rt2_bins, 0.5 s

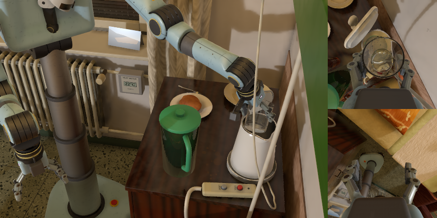R 516 -241 242, 0 0 -100, 0 -100 0, 104. L 652 445 282, 1 46 -89, 97 21 13, 76. Camera 1264 -321 1075, -65 42 -64, 55 83 -1

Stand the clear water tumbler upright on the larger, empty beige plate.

0 128 128 128 128 128 128 0 127 129 129 134 131 128 102
